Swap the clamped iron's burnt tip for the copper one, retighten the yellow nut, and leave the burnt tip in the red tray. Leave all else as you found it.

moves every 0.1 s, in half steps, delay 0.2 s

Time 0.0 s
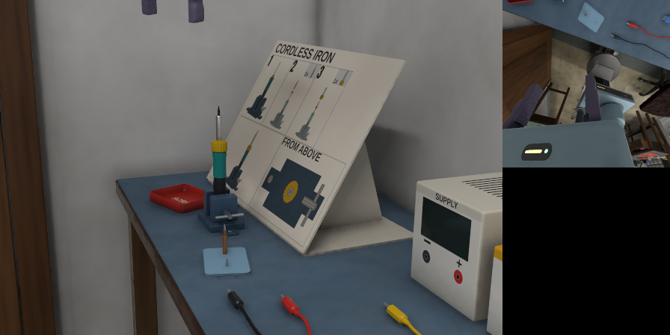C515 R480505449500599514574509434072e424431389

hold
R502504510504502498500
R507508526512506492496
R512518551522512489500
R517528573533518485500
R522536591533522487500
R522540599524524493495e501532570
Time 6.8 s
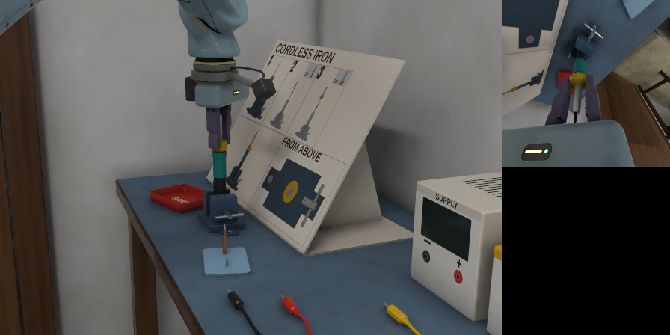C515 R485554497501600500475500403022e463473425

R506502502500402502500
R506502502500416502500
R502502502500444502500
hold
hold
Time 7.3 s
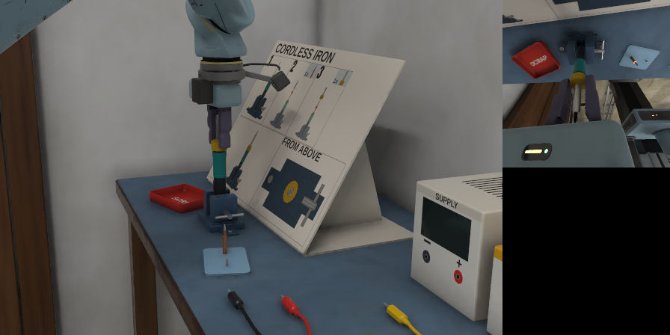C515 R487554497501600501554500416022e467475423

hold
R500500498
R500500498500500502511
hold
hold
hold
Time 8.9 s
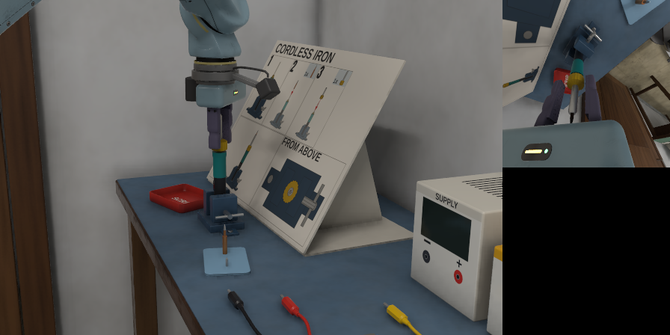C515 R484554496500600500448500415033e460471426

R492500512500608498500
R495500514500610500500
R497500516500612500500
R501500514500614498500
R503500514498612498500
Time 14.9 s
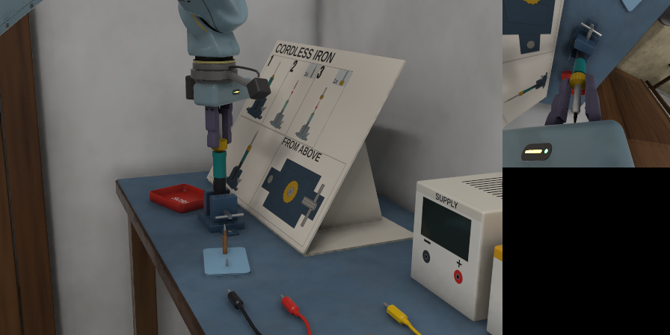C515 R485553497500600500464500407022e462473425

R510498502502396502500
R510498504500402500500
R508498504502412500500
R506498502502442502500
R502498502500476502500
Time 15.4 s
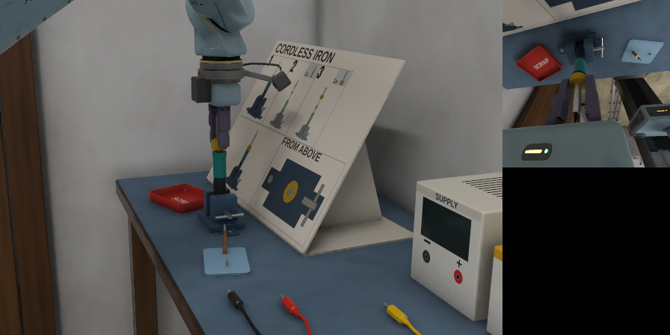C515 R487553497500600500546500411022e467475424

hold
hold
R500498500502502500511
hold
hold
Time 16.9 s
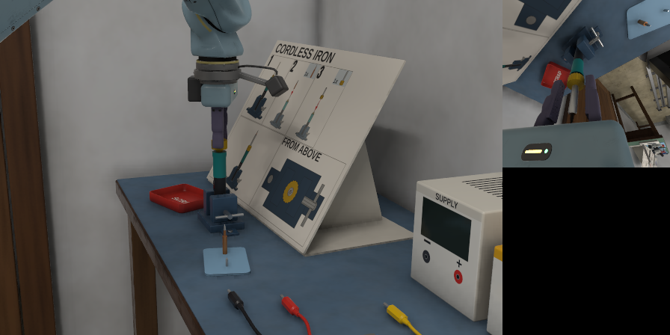C515 R485553496500600500481500402034e464472424

R490500510498606500500
R491498514500608498500
R495500514500612498500
R495500514500612500500
R499500514500612500500
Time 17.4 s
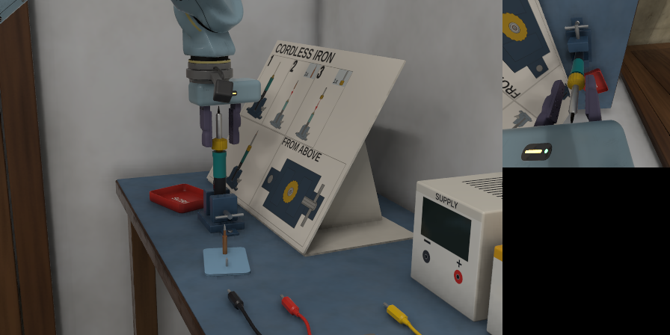C515 R482553499500600500403500475034e455471429

R503500514498614498500
R505502516498618498500
R509502514500618500500
R514500511500618500500
R516500507500618500500
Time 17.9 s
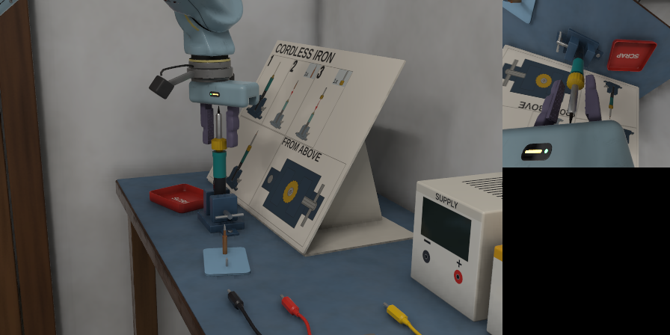C515 R483554503500600500433500574034e448474435

R514502505500618500500
R516500501500618500500
R516500497500618498500
R514500493500618498500
R512502490500616500500
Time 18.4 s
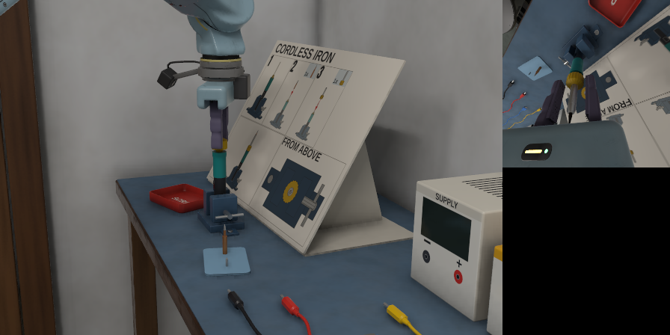C515 R487553503500600500527500596034e444478439

R511500486500616500500e473508513
R509500486500620500500
R503500486500620498500
R503500482500618498500
R497500484500618500500
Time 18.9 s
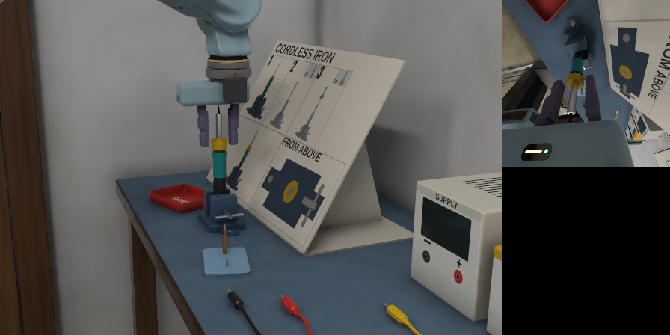C515 R489554500500600500598500518034e438480442

R495500484502616500500
R492500490500606498500
R490498494500592498500
R492500498500560500500
R496500498500522500500
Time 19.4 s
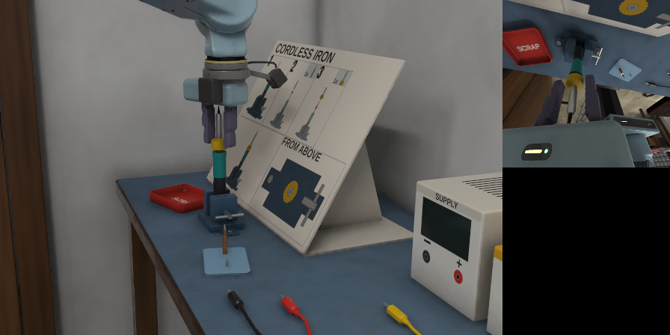C515 R488554497500600500565500424034e429482445

hold
hold
R498500504500500500495
R496500506500500500466
hold
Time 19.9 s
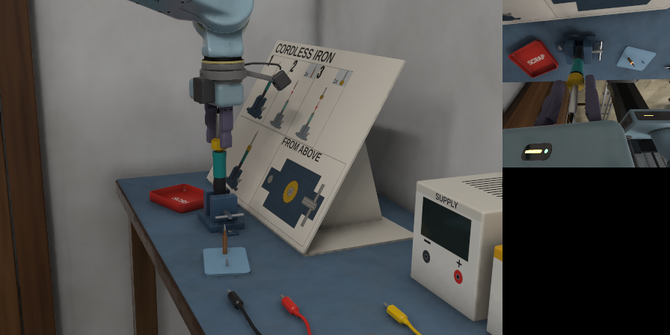C515 R487554497500600500550500413033e426483446

R498500502
hold
R500500500500494500500
R502500502500466500500
R504498506500432500500
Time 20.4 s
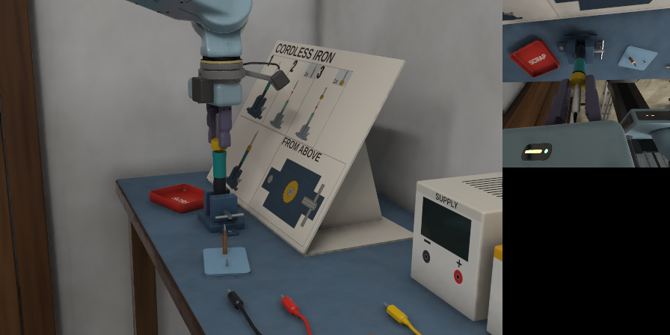C515 R487554497500600500550500414023e426483447

R506498508500404500500
R504498510500390500500
R502500510500384502500
R500500512498382502500
R498500512498382502500
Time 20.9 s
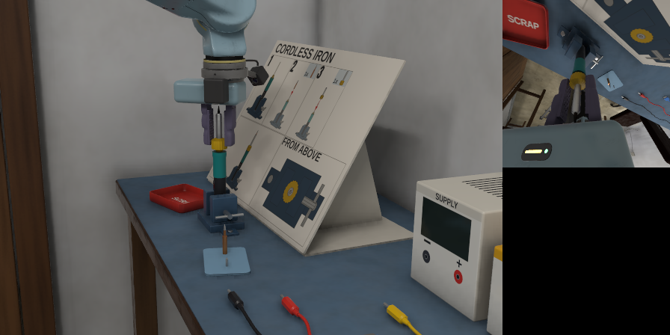C515 R488554499500600500599500484023e433480443

R496500510500382502500
R494500510500382502500
R492500508498382502500
R490500506498380502500
R490500504498382502500
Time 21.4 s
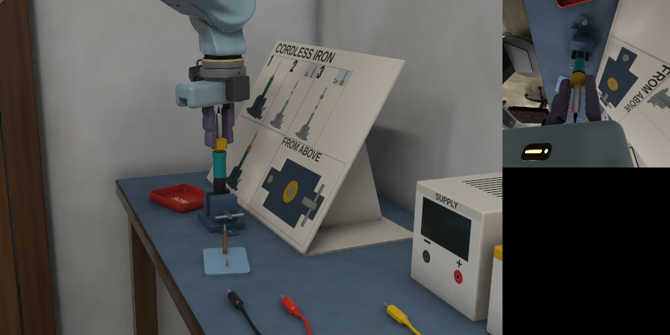C515 R487553502501600500558499582023e441477440

R490500500498382502500
R490498498498382502500
R490498496498384502500
R492498494500388502500
R494498492500386500500
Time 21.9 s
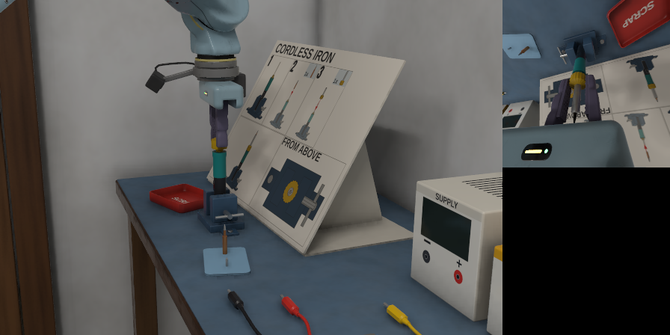C515 R484553502500600500462500592023e446475436

R496498492500388500500
R498498490500388500500
R500498490500388500500
R502498490500388502500
R504498490500390502500
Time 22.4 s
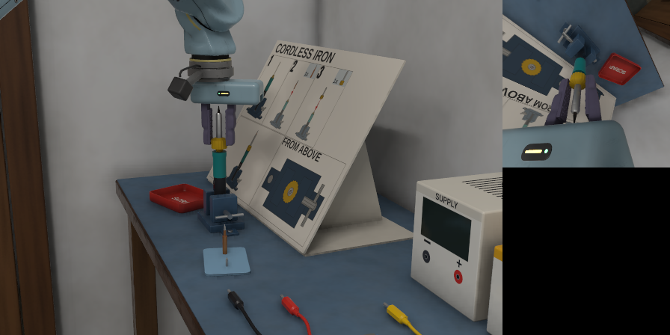C515 R483553500500600500401500511022e452472431

R506498492502394502500
R508498494502392502500
R508498494500394502500
R510498496500396500500
R510498498502398502500
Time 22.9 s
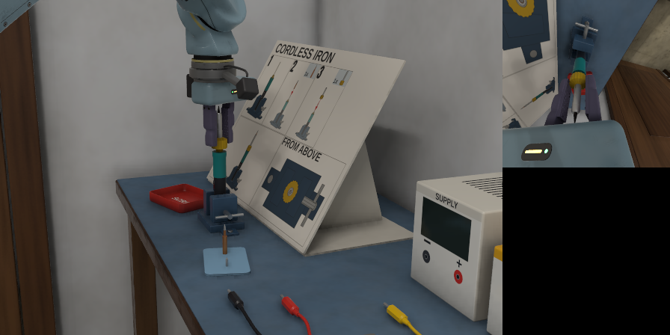C515 R484553497500600500447500415022e461472426

R510498500500396502500
R510498502500398500500
R510498504502402500500
R508498504502414502500
R506498504500442502500
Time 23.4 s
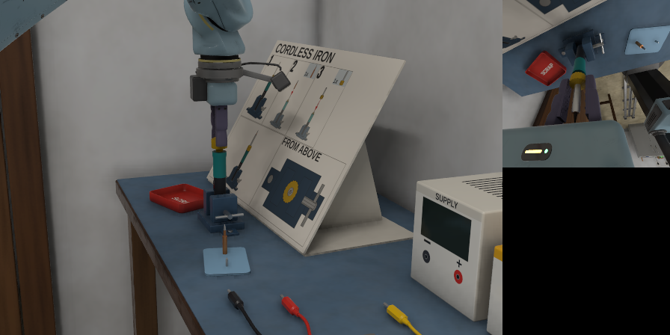C515 R487553497501600500539500408023e467475423

R502496502500476500500
hold
R500498500
R500500500
hold
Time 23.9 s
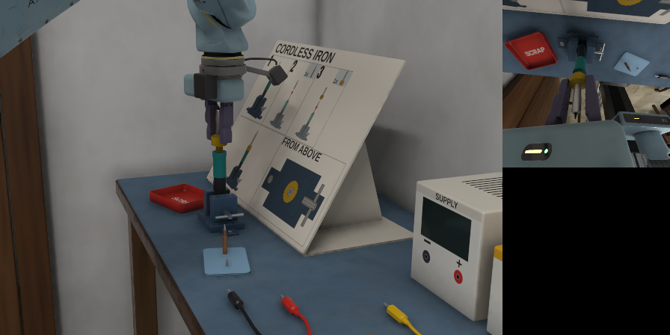C515 R488552498500600501562500421023e469476423

hold
R500484500
R500460500
R500434500
R500416500
R500406496
R502404490498502500500
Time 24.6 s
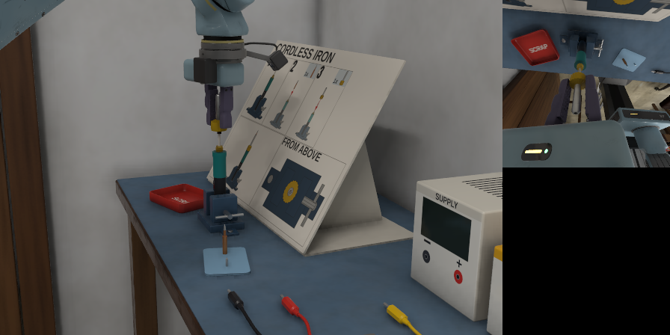C515 R487544497500600501562500421023e467473422

R504438462498504500500
R505488430500506500500
R510534410500506502500
R508562412500506502500
R505576418
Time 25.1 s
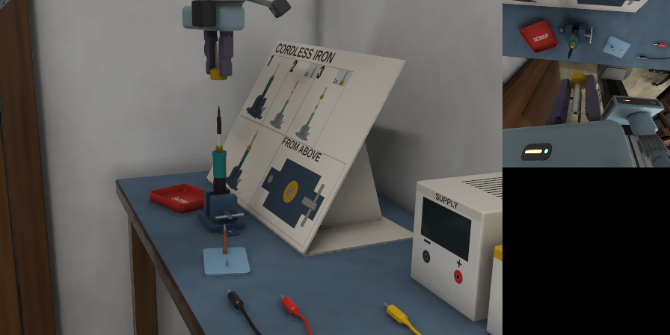C515 R488526489501600500560500420023e464461413

R505578420500504500500
R505582422500506500500
R505586424500506500500
R505588430500504500500
R504590438500504500500
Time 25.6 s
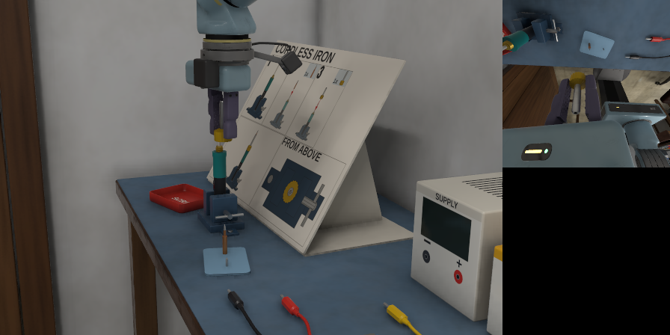C515 R490546467500600500556500417023e470456399

R504584454
R501568476500502500500
R498542492
R500518500
hold
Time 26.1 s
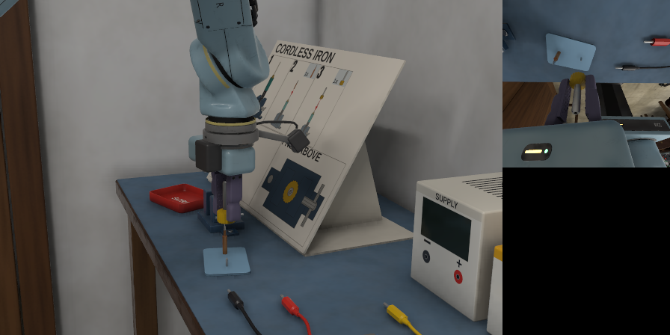C515 R491569453500600500553500415023e477461398

hold
R500500500
R500512500
R502528500e505514514
R502544500e509524518
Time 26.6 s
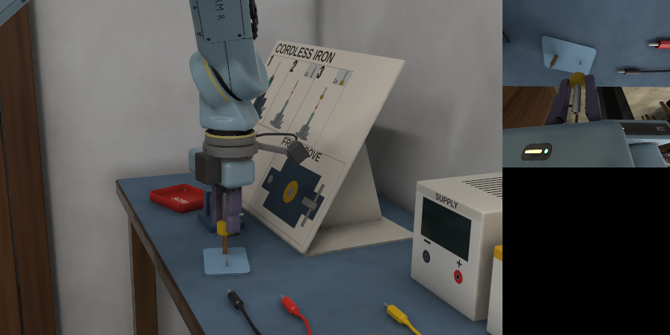C515 R491572453500600500553500415023e477462399

R502548500e511528520
R500540500e509524516
R500526500e506516510
R500514498e502508504
Re500502502
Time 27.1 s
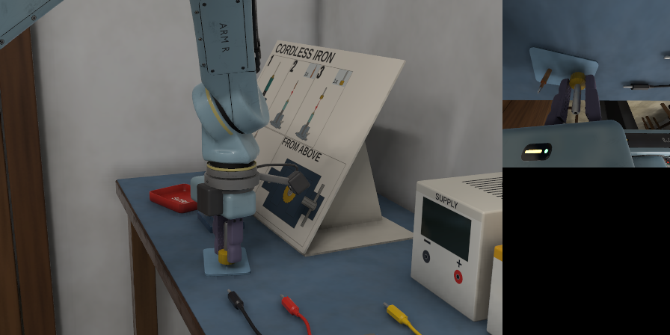C515 R491582453500600500553500415023e480468403

hold
hold
R500500500500500502510
R500500500500500502508
hold
hold
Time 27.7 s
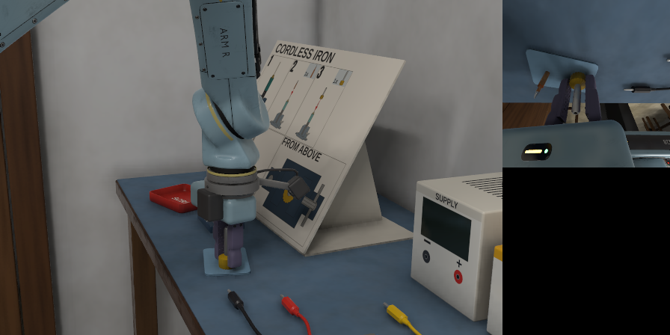C515 R491583453500600500553500415025e480469404

R500496500
R502478500
R502452498
R504424498502500498500
R506406504504498496497
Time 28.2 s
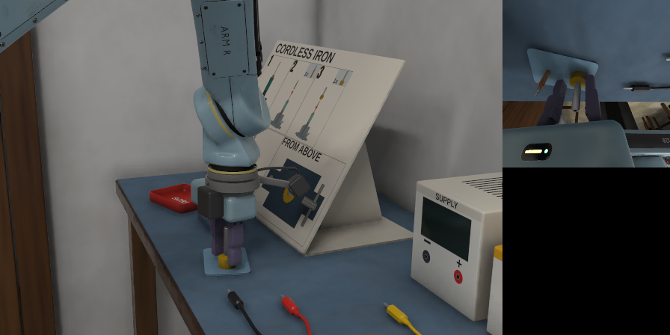C515 R492580453500600500553500415031e479466401

R511400526508496490500
R514406551515494483497
R511416571521490477500
R505420578523490473500
R489424578523490471500
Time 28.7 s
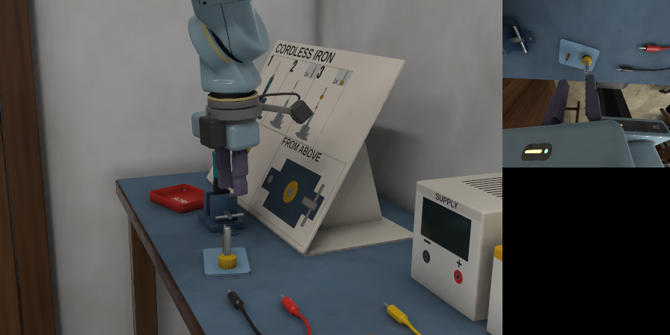C515 R494557458507599507556502417026e472455395

R469424577523490469496
R451428570521490469500
R441440566521490471500
R455476572519492473500
R481514579515494477500
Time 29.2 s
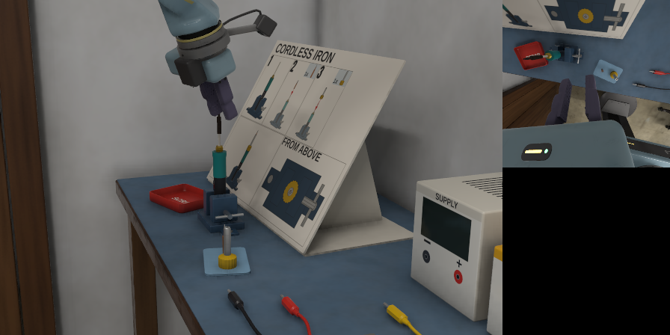C515 R488536478532590529564502423022e454445399

R505542564509496486500
R520552541
R527548523
R523540517
R512522510
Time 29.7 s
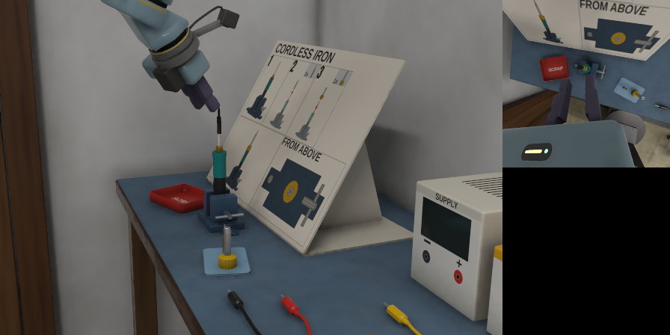C515 R484539495544580541568500427022e445449413

hold
hold
hold
R496500504
R490500508500500500477
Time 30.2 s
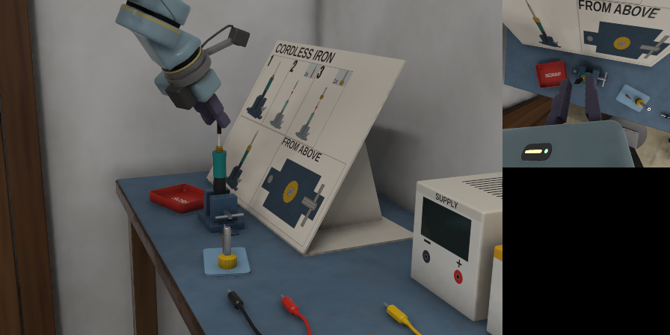C515 R487545498544580541568500426022e447453417

R492500508
hold
hold
hold
hold
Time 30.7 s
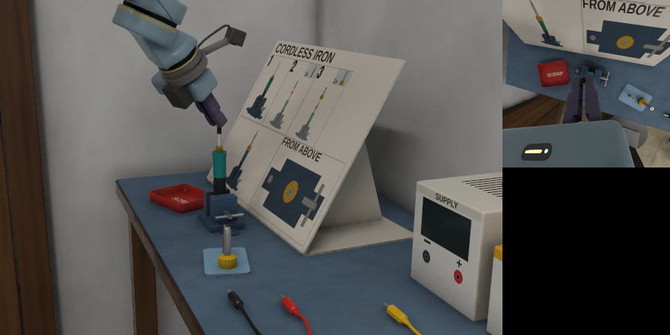C515 R486545499544580541568500427005e447454417

R500496498
R500480500
R500460500
R500444500
R500442502502504502500
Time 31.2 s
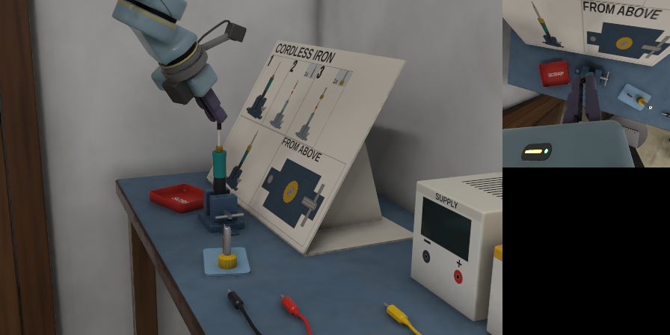C515 R486542499544580541568500426005e447453417

R494466510514530513500
R485496519527558525500
R481518527535572529500
R481526525537574529500
R481532527537576529500
